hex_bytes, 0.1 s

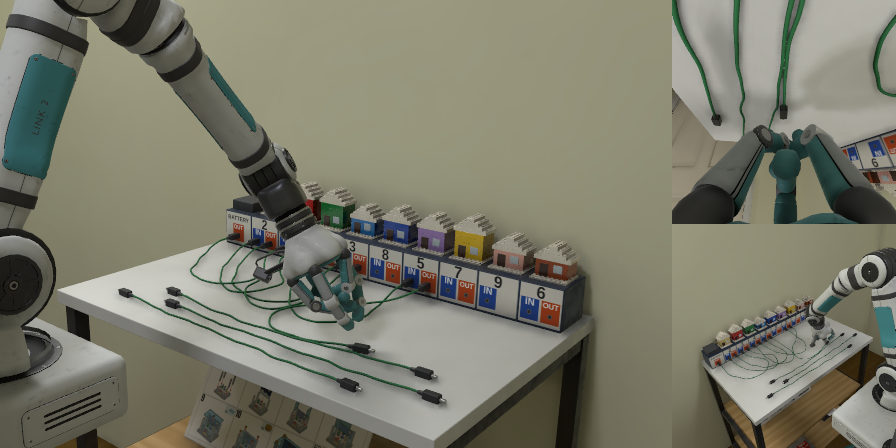R 27 453 1108, 49 85 -20, 86 -43 28, 22, tips 0 14 126, -14 8 107, 11 15 147, 16 -19 81, -18 -6 146. Base. Camera 504, 0 27 96, 100 -2 0

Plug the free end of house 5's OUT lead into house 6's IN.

80E7DB86D8127E482FD17800800800800800800800800800800800800800800800800800800
